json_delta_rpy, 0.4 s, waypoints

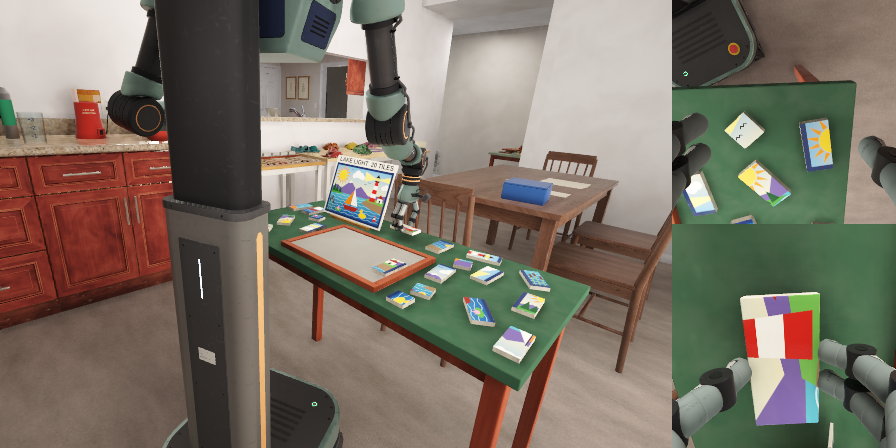R 499 -275 45, 0 0 -100, -91 41 0, 44, tips 0 -31 145, 12 30 146, -12 30 146. L 291 276 185, 0 0 -100, 47 88 0, 103, tips 0 61 145, 12 -59 147, -12 -59 147. Base. Camera -652 -490 422, 88 36 -32, 40 -92 5

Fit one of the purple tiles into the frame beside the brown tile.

{"right": {"position": {"x": -151.5, "y": 20.1, "z": 20.0}, "rotation": {"roll": -0.1, "pitch": -0.1, "yaw": 1.8}, "grip": 0.23, "thumb": {"thumb_x": 0.0, "thumb_y": 8.7, "thumb_z": -2.0}, "index": {"index_x": 0.0, "index_y": -6.8, "index_z": -1.1}, "middle": {"middle_x": 0.0, "middle_y": -6.8, "middle_z": -1.1}}, "left": {"position": {"x": -0.9, "y": 0.1, "z": 0.2}, "rotation": {"roll": 0.0, "pitch": -0.1, "yaw": 0.0}, "thumb": {"thumb_x": 0.0, "thumb_y": 0.0, "thumb_z": -0.1}, "index": {"index_x": 0.0, "index_y": -0.3, "index_z": 0.0}, "middle": {"middle_x": 0.0, "middle_y": -0.3, "middle_z": 0.0}}, "base": {"forward": -0.2, "left": -0.1, "turn_left": 0.0}}
